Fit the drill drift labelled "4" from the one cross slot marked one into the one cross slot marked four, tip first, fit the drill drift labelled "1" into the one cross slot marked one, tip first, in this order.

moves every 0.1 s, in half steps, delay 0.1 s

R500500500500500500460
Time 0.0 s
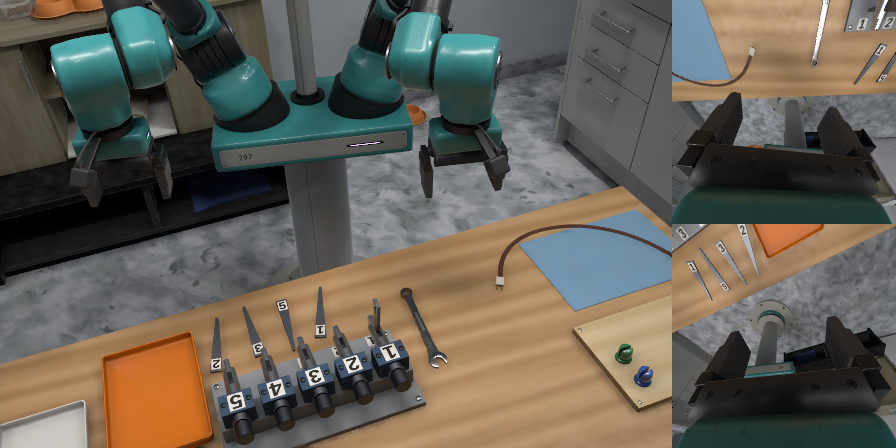C541 R412640433499600500400499491094 L536652441500600499400500491094

R509500498500500500460 L505500503
R520502493499498499460 L514500509
R542504487497496500460 L529500520
R562506482496494501461 L544500531
R584512473494494500500 L553500536
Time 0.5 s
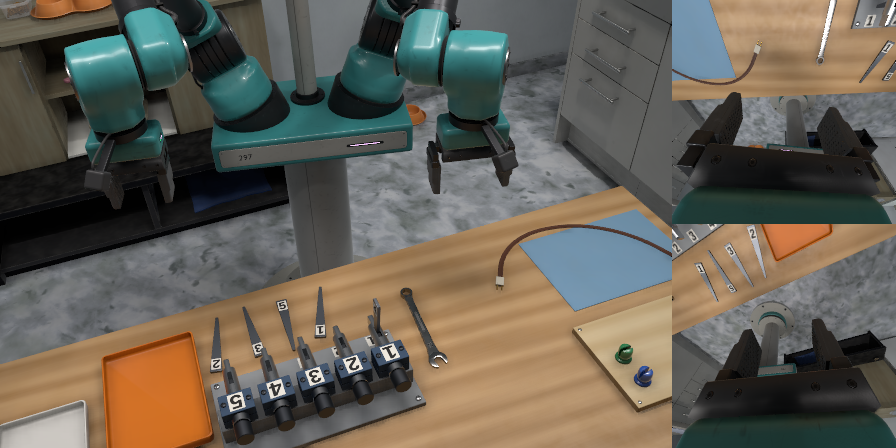C541 R419641430499600499401499489059 L540652444500600499400500491094

R598518469493494498500 L552498537
R610522466493492498500 L545500532
R610522466496492498500 L531500523
R608526465496492498500 L518502511
R608528468493494498500
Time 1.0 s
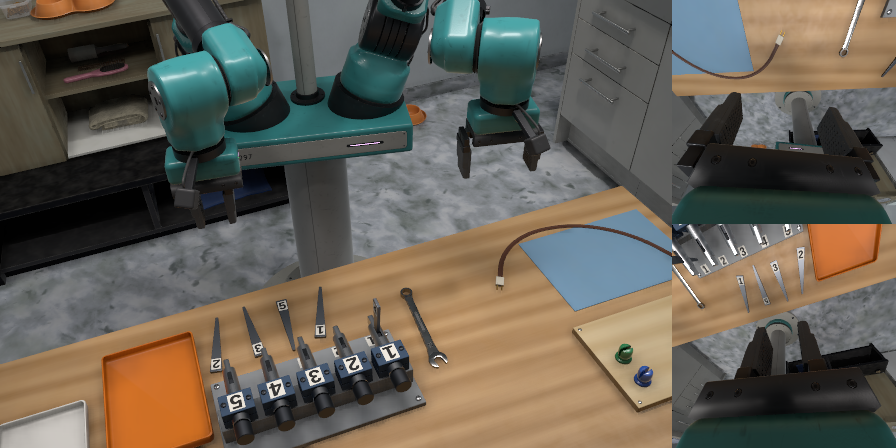C541 R447646422500600494402499482034 L552652452500600499400500491094

R611532468493494498500 L500500500
R607530466495492497500
R604534466495492497500
R605536468493492498500
R601542469493492498500
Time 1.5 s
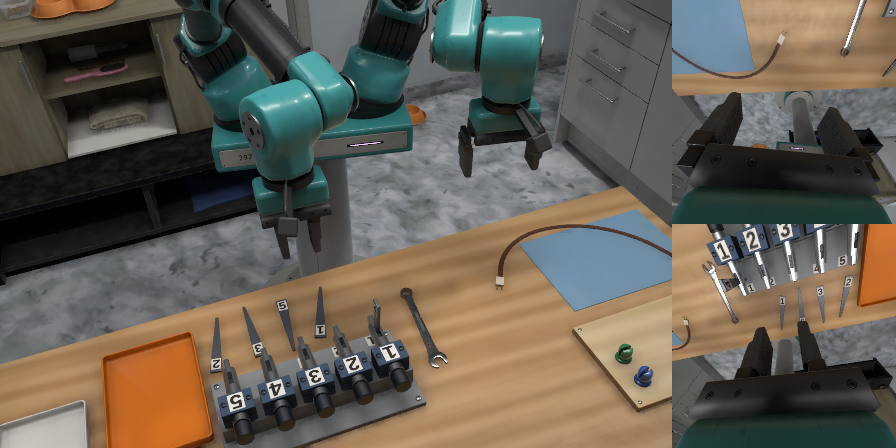C541 R476655413503599489403500476034 L552652452501600499400500491094

R597548470493492498500
R578546473493492498500
R563546481496494498500
R537536488496496498500
R520524493
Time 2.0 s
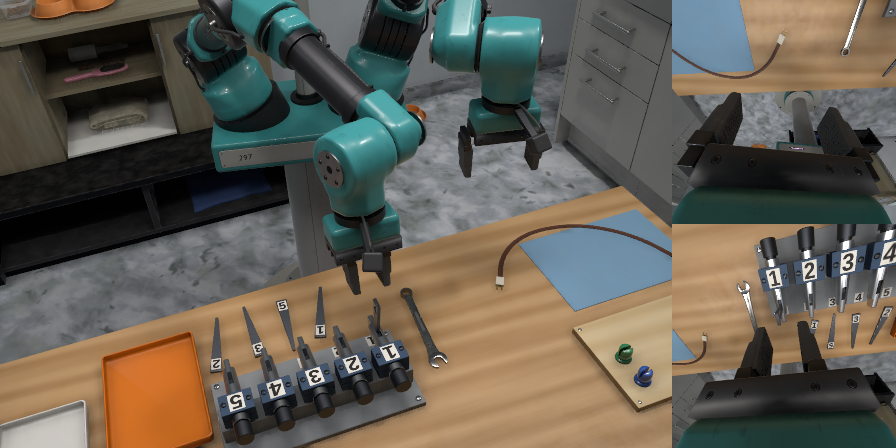C541 R498667406505599485405500469034 L552652452501600499400500491094

R507514496
R504512499
R500510500
hold
R500502500
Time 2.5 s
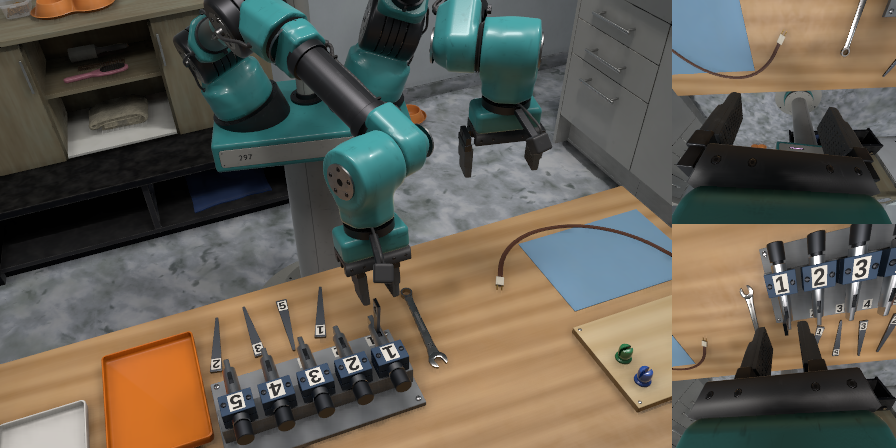C541 R500671405505598483405500469034 L552652452500600499400500491094

hold
R500500500
hold
R500500500500500500488
R500504500
R500512500500500500486
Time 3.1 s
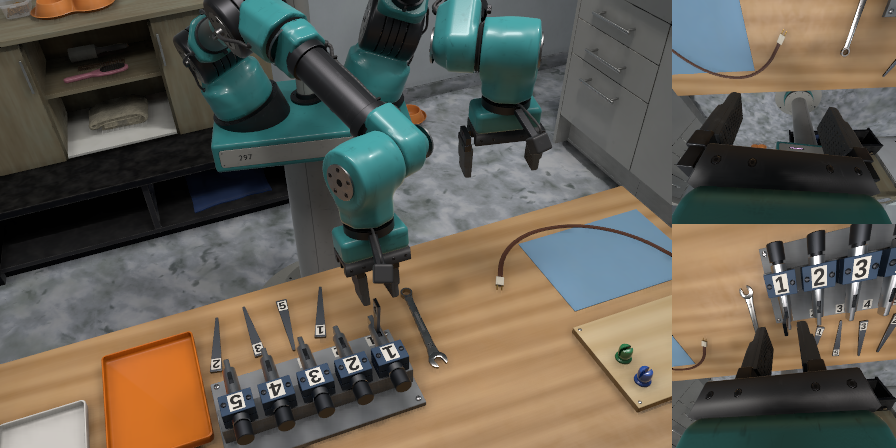C541 R500671405505598483405500469028 L552652452500600499400500491094

R499524499
R499534499
R500540500
R500540500
R499534499
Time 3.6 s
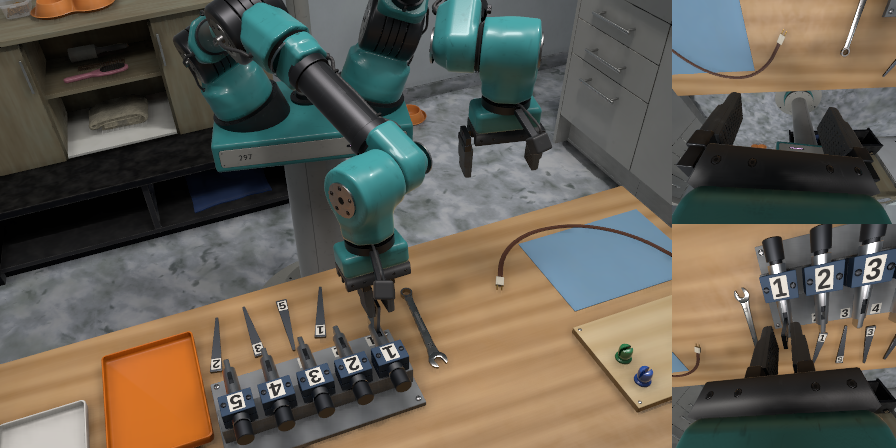C541 R500679405505598483405500468018 L552652452500600499400500491094

R499524499
R500512500
hold
hold
R500500500500502500482
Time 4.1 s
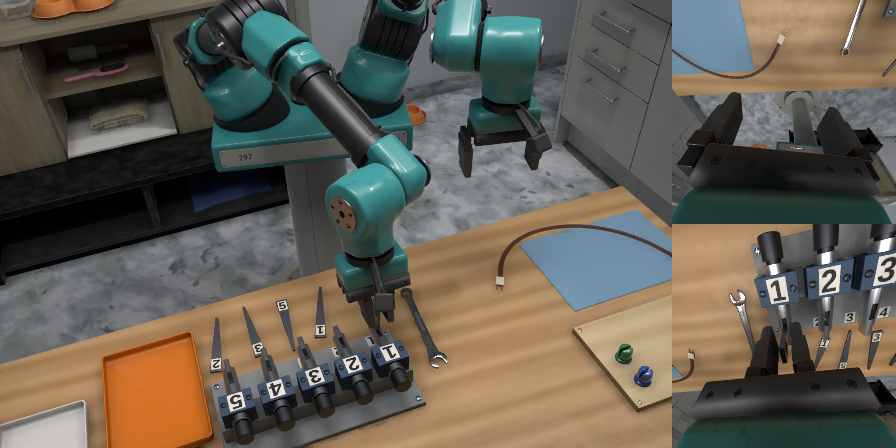C541 R500684405505598483405500469018 L552652452500600499400500491094

hold
hold
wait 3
R500494500
R500488500
R501476499
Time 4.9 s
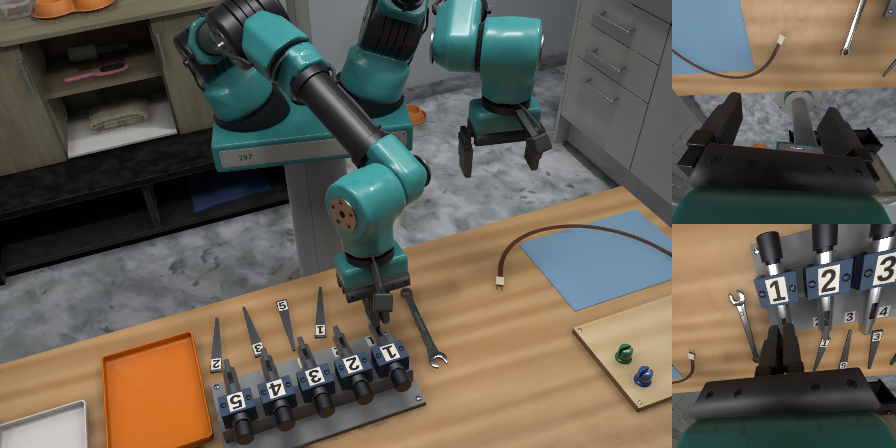C541 R500684405505598483405500469004 L552652452500600499400500491094

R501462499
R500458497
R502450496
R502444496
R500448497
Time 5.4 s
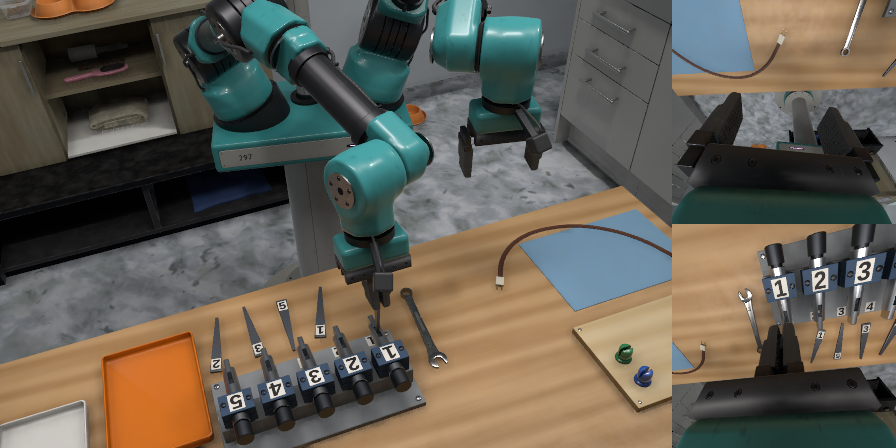C541 R500672404505598483405500469004 L552652452500600499400500491094

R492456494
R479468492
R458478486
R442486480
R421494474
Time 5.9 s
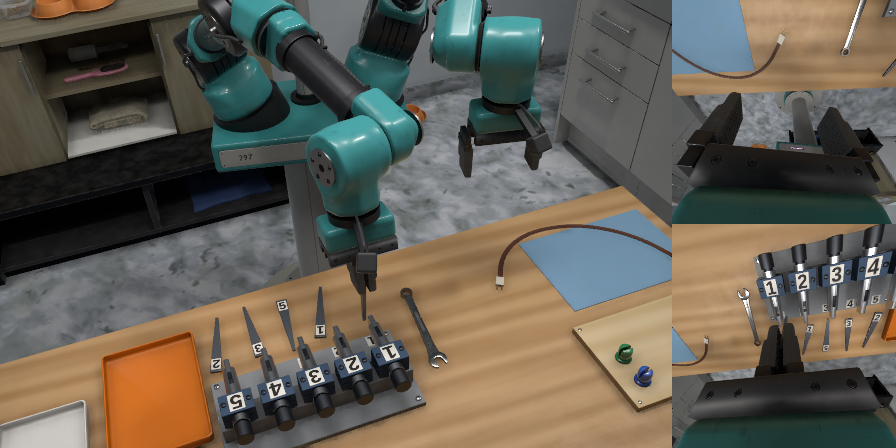C541 R494663402505598483405500469004 L552652452500600499400500491094

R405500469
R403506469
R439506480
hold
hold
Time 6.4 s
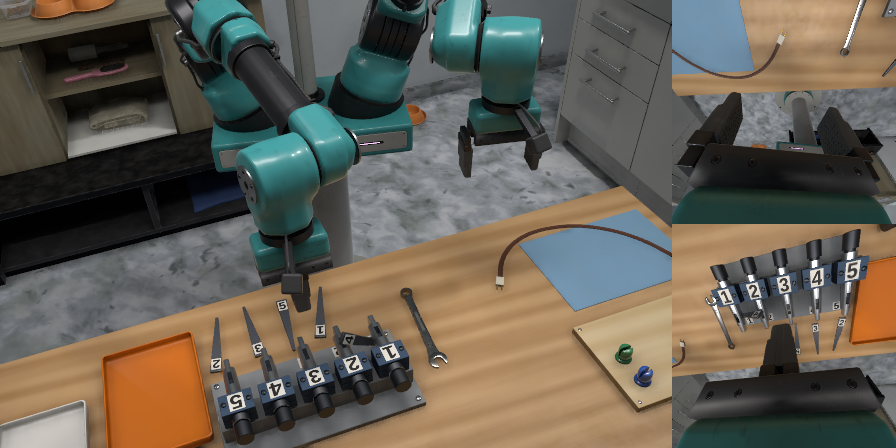C541 R474663395505598484405500469000 L552652452500600499400500491094

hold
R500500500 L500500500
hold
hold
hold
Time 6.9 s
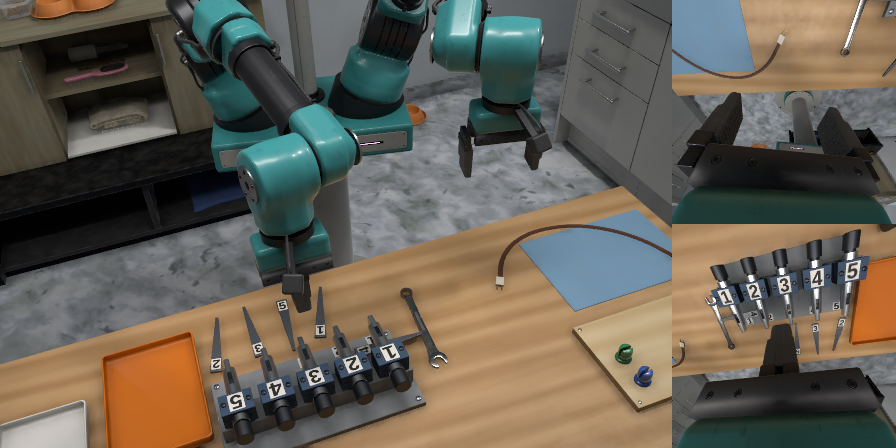C541 R474663395505598483405500469000 L552652452500600499400500491094

hold
R493496507500500500534 L495500494500492500460
R484492515 L487502488500482500460
R470484527 L476506476500468500460
R460476539 L466510466500454500460
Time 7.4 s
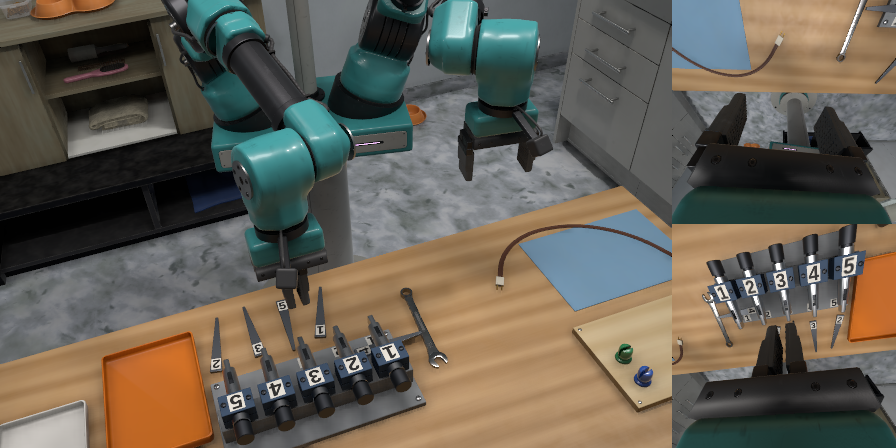C541 R471662397505598483405500469013 L550652450500600499402500482080

R448468550 L456516456500440500460
R442466555 L449522449500432500464
R445470552 L445530445500430500500
R454474544 L445538445500430500500
R466480531 L445544445500428500500
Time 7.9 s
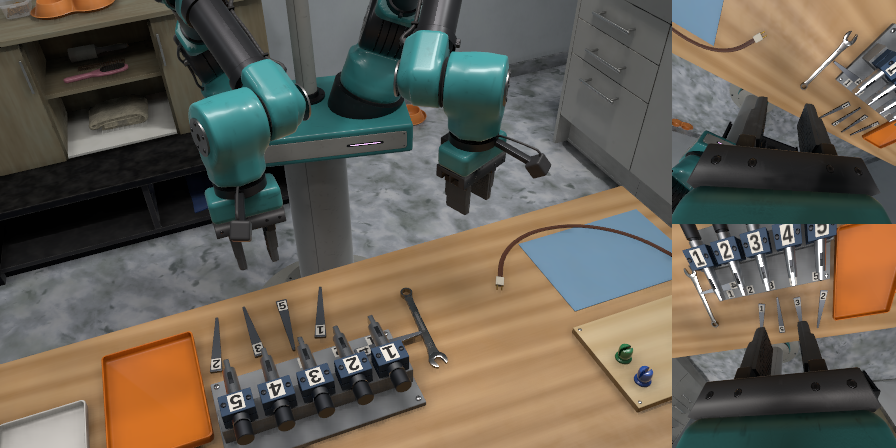C541 R457654411505598483405500469034 L537658437500600500430500429035

R479488519 L446548446500428500500
R492496509 L448552448500428500500
R497498503 L450554451500430500500
L454560455500430500500
L457566458499434499500
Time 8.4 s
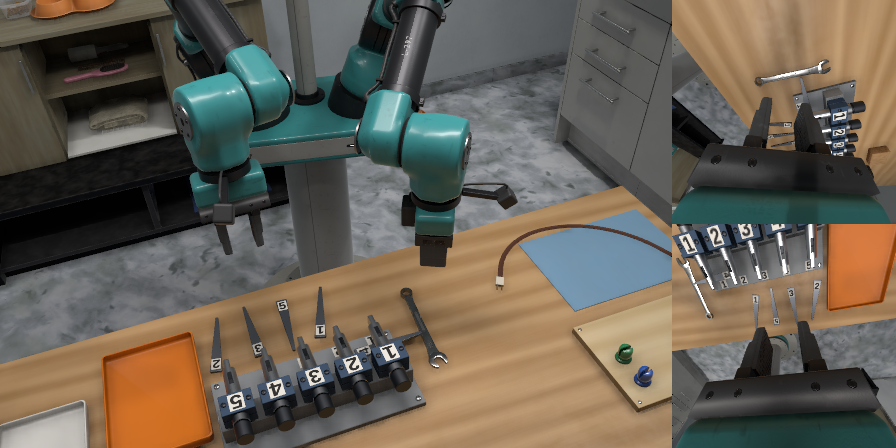C541 R453651414505598483405500469034 L522672423500600501490501400030

L461572462499444499500
L466572468499456501500
L474568477499472501500
L481556485500486500500
L489538491
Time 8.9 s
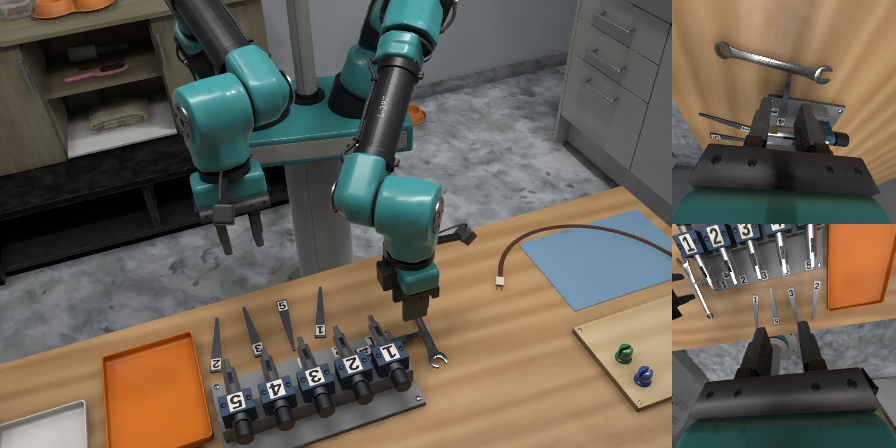C541 R453651414505598483405500469034 L513691414500600500532500405030

L497520497
L500514500
L500510500
L500508500
hold
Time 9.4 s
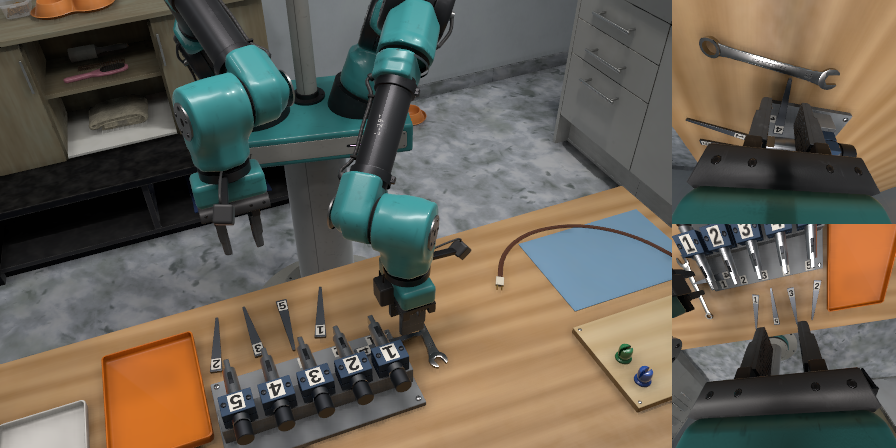C541 R453651414505598483405500469034 L512696413500600501533501405030

hold
hold
L500506500500500500494
L501514499
L503526497
L502536496
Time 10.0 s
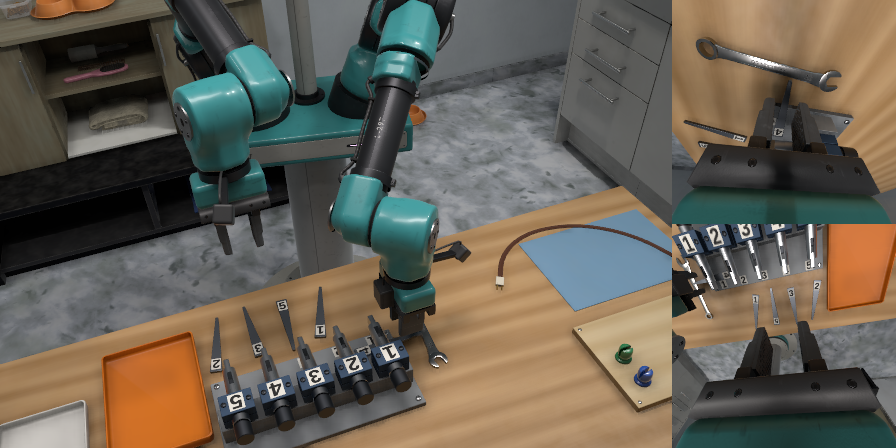C541 R453651414505598483405500469034 L512697413500600500533500405024

L500538497
L500530500
L500522500
L500514500
hold
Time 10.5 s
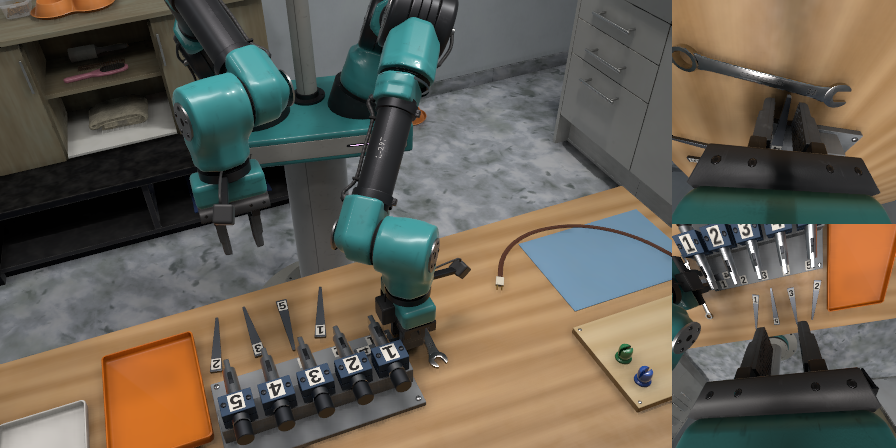C541 R453651414505598483405500469034 L513706413500600501533501405024

hold
L501500499499500499476
hold
hold
hold
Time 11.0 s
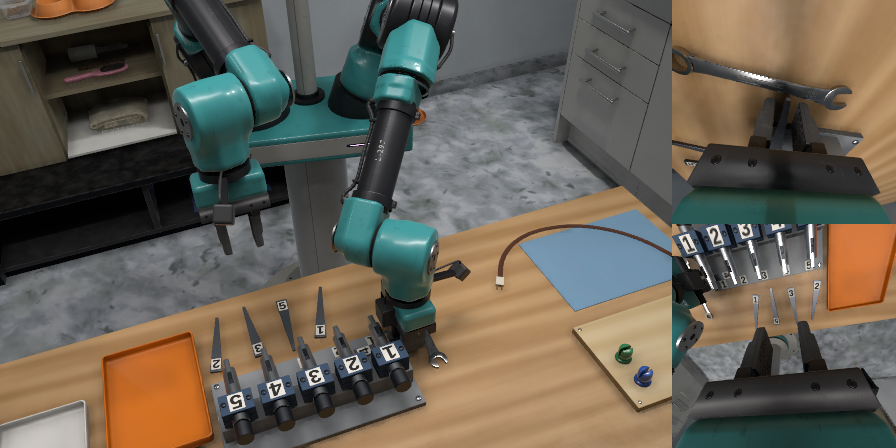C541 R453651414505598483405500469034 L513707413501600500532500405024

hold
hold
hold
hold
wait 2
L499496501
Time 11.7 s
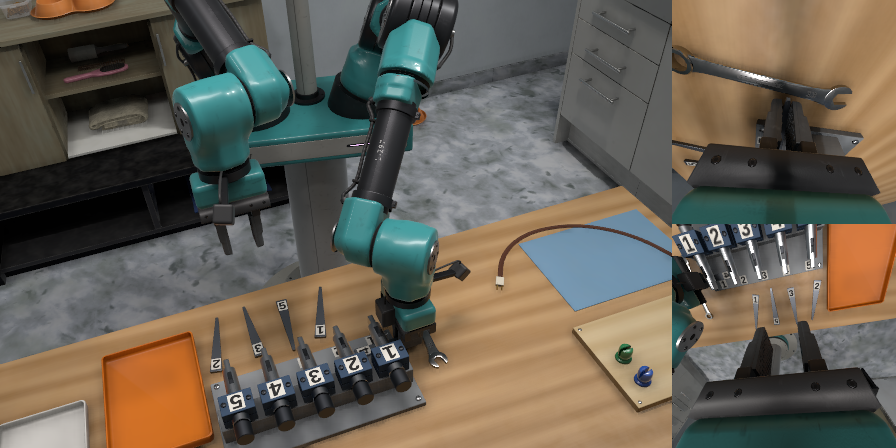C541 R453651414505598483405500469034 L513707412501600500532500405010

L498494504
L496490514
L492486524
L487482539500500503500
L480480553503500506500
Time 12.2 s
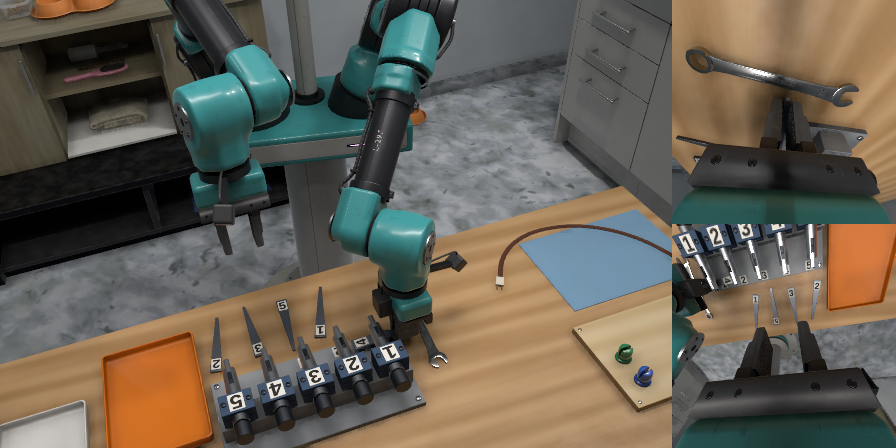C541 R453651414505598484405500469034 L511705416500600500533500405010

L471476558506502516500
L462472556508504527500
L455464546510506542500
L446458532510508556500
L441458518504506564500
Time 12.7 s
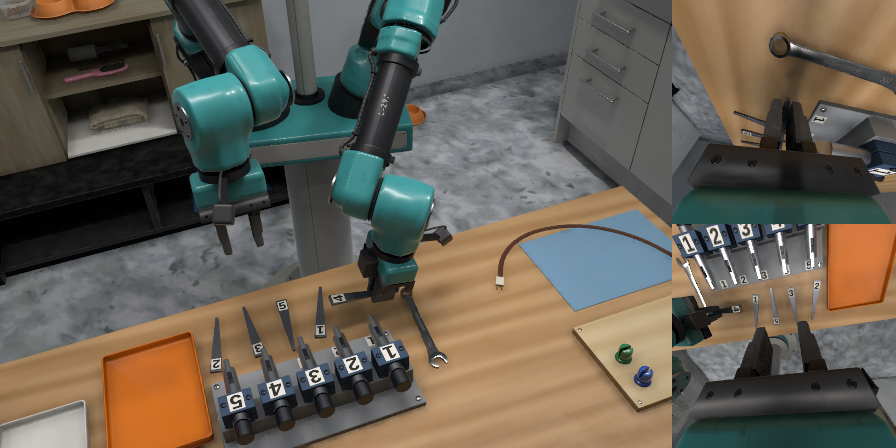C541 R453651414505598483405500469034 L501697431475597506527513405010

R501498501 L437458508493502568500
R507494507502500493500 L436458498483498568500
R515488516502500485500 L438460491476494567500
R528482528501498475500 L441460488470490562500
R539482538503498468500 L448462487464484556500
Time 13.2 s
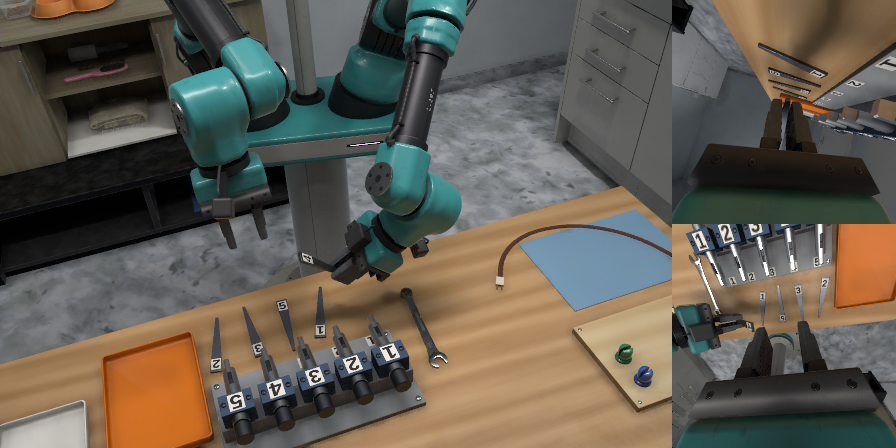C541 R456650417513598485405508469034 L484686432425566495518514403010

R542484541502500466500 L460466488466482546500
R538492536502500469500 L471474491474484534500
R527498524503500479500 L482480495482488522500
R516506512501502489500 L490488495489492512500
R508510506500500494500 L495490497
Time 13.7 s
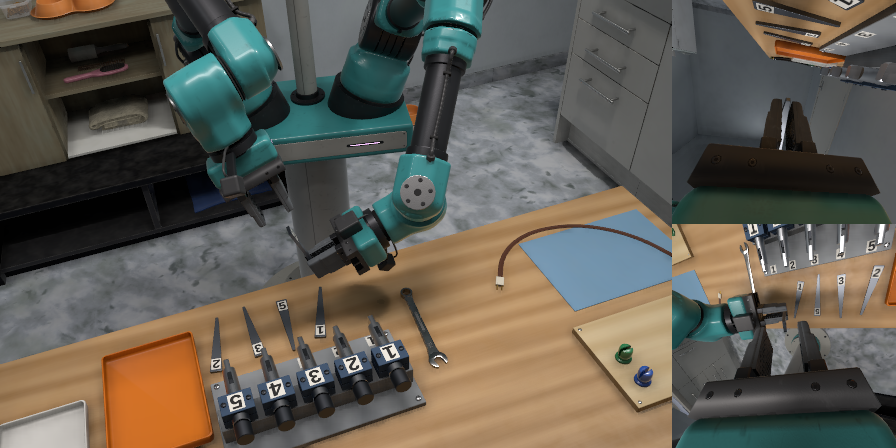C541 R465647426537592486410532469034 L475679430411535472529497404010

R503510503 L496490498
R500508500
R500504500 L499496499
hold
hold
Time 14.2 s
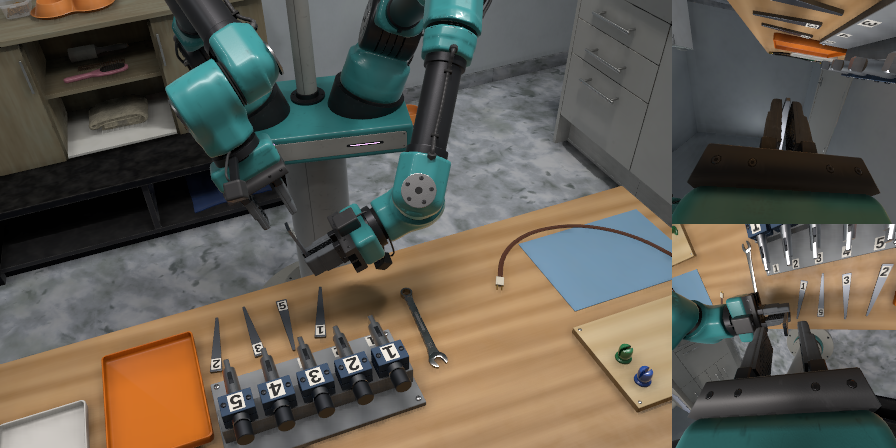C541 R466649426539591486411533469034 L474677429411534471530497405010

hold
R503508500500500500488
R507516502500500500484
R508530503499500501500
R512540505497500500500
R512544505
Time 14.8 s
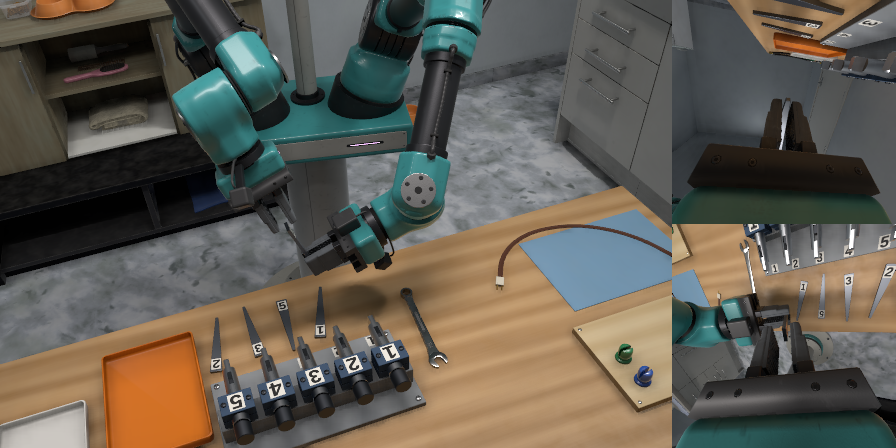C541 R468654427538591486411533469018 L474677429411534471530497405010

R511538503
R508530503
R507518502
R504508502
hold
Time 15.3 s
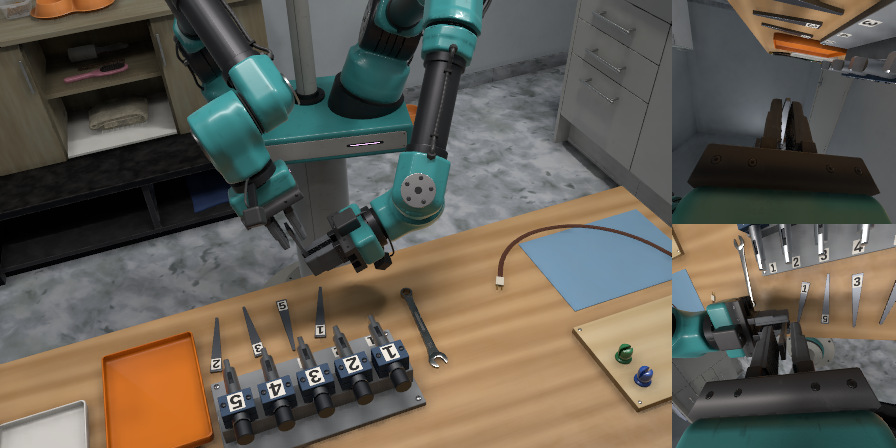C541 R470662428539591485411533469018 L474677429411534471530497405010

hold
R500500500500500500482
hold
hold
hold
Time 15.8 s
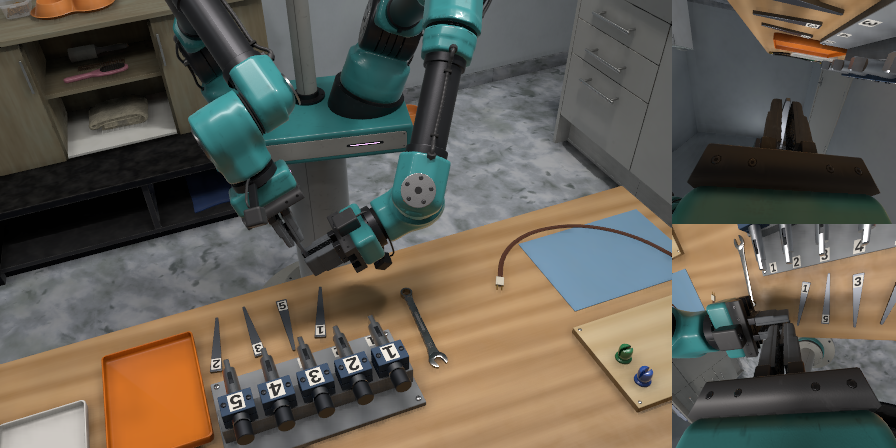C541 R470662428539591485411533469005 L474677429411534471530497405010

hold
hold
L500500500500500500518
hold
hold
hold
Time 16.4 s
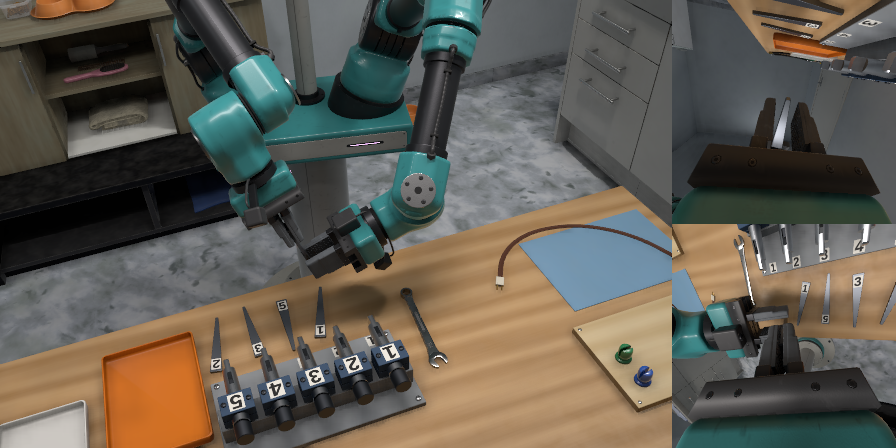C541 R470662428539591485411533468004 L474677429411534471530497405027

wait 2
L505498503
L517494507
L535486512499502499500
L554480516497504497500
R496498493500500503500 L557480519493510493500
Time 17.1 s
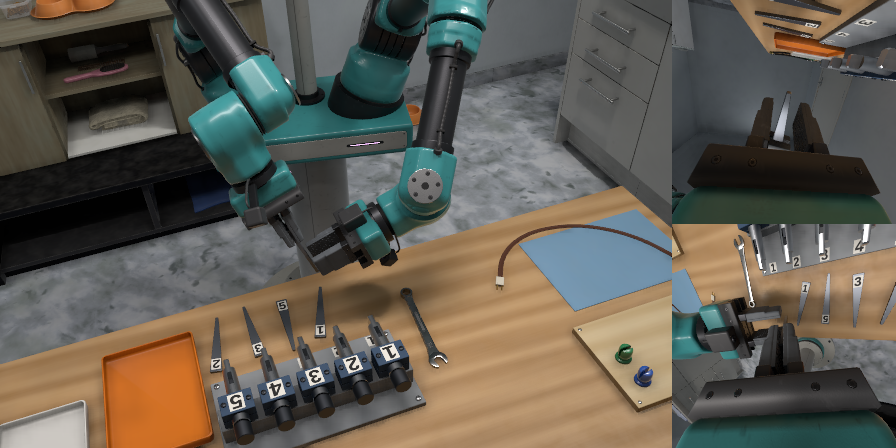C541 R470662428539591485411533468004 L478676431411534471529496405028

R493492480498498507500 L548486521488524484500
R487490455498498513500 L534490517482536473500
R480490429499498520500 L520496514478546466500
R471496408499498525500 L513500512474552462500
R466504390497500530500 L513502512472554460500
